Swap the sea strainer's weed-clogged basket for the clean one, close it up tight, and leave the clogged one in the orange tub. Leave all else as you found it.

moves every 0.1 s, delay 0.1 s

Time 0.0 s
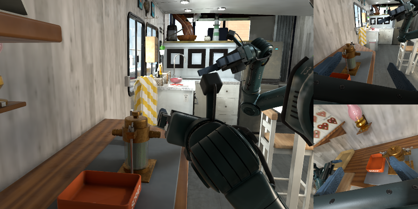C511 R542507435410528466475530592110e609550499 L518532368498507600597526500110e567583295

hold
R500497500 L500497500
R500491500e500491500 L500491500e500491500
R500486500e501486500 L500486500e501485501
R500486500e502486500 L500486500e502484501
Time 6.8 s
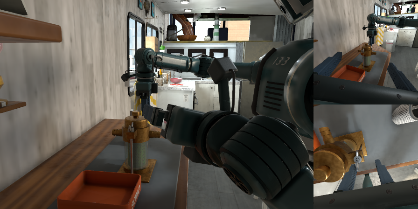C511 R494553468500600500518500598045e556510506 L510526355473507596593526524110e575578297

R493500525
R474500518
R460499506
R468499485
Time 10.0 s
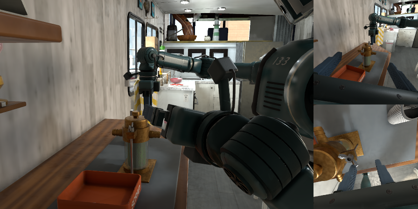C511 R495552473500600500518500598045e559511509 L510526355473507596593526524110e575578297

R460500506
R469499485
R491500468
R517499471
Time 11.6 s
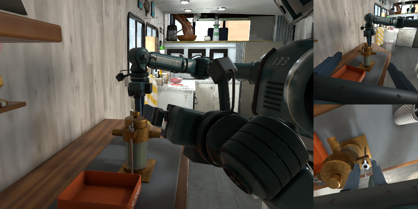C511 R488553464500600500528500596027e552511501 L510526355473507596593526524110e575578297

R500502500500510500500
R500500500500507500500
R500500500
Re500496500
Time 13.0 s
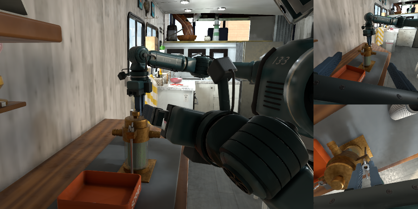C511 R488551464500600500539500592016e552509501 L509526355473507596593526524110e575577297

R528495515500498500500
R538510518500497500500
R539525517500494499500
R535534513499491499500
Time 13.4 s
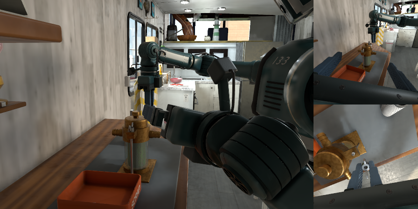C511 R499549469499600500537500593016e561509510 L509526355473507596593526524110e575577297

R533541510499490499500
R530541509500490500500
R526545508500491500500
R520547506500493500500
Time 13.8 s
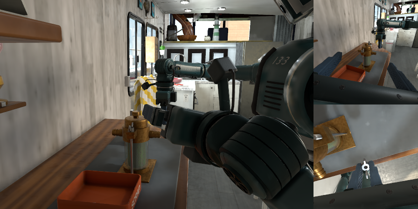C511 R513565474500600500524500597016e573517518 L510526355473507596593526524110e575577297

R512547503
R506543501
R502538500
R500531500
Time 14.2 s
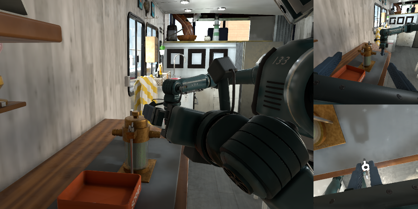C511 R519585475500600500518500598016e579525520 L510526355473507596593526524110e575577297

R500524500
R500517500e499503499
R500511500
R500508500500500500513
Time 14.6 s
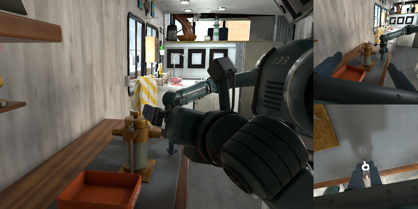C511 R519595475500600500518500598016e578529519 L510526355473507596593526524110e575578297

hold
R500502500
hold
hold
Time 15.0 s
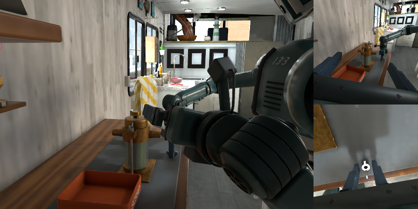C511 R519598475500600500518500598029e578529519 L510526355473507596593526524110e575578297

hold
R500486500
R500471500
R500459501
R500454501
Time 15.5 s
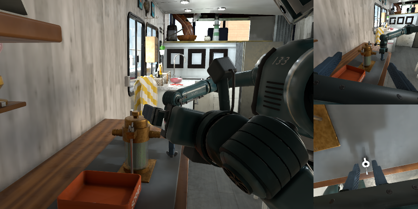C511 R519592475500600500518500598029e578527520 L509526355473507596593526524110e575578297

R499450500
R499450499
R498451496
R496452492500500500503
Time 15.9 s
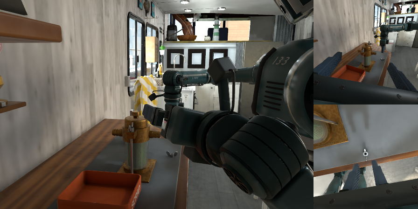C511 R519571475500600500518500598029e579520521 L510526355473507596593526524110e575578297

R491456483e480480491
R487462474500500499506e473481484
R484471465e467484478
R482481460500500500504
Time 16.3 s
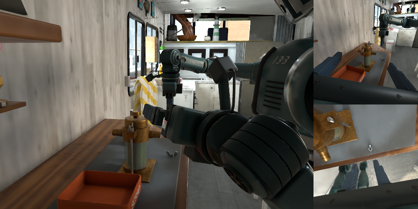C511 R515552469500600500518500598036e571511517 L510526355473507596593526525110e576577298

R479487457
R479490456500500500503e467487467
R478492455e469485464
R476493456500500501503e470490461
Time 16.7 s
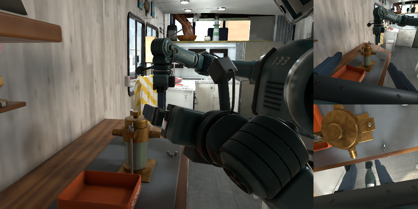C511 R507546451500600500518500598043e556507505 L510526355473507596593526524110e575578297

R472496460e473496461
R468499465e476496460
R467502473
R468503480
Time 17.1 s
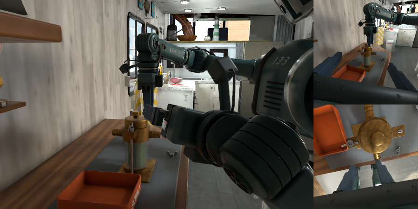C511 R494544434500600500518500598046e544503489 L510526355473507596593526525110e575577297

R471505486
R476505491
R486503496
hold
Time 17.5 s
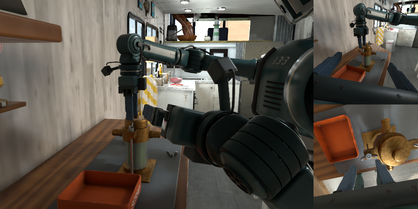C511 R482545428500600500518500598046e538503476 L509526355473507596593526525110e575577297

hold
R500500501500500500500
R500500500
hold
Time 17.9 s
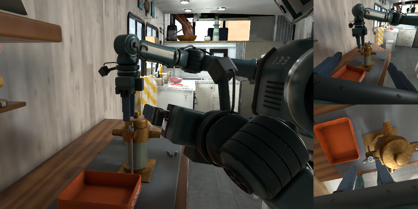C511 R481545427500600500518500598046e538503475 L510526355473507596593526524110e575577297

hold
hold
R509507500500501500500
R518515500
R516520501
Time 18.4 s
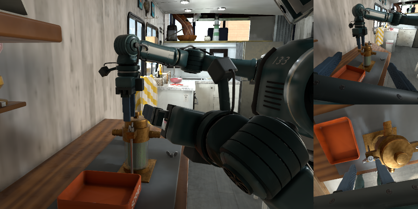C511 R482546427500600500518500598046e538504476 L509526355473507596593526524110e575577297

R505520501
R483513503
R466504503
R467500494
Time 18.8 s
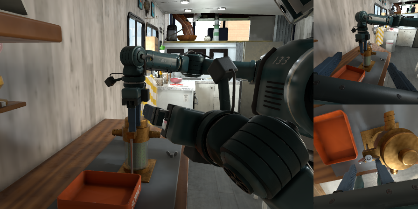C511 R484554428500600500519500598046e538507478 L510526355473507596593526524110e575577297

R478500483
R494500476
R508499475
R527499482
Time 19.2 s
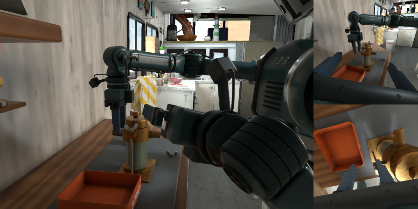C511 R474554423501600500519500598046e535507466 L509526355473507596593526524110e575577297

R539499494
R531499516
R510499532
R482500530
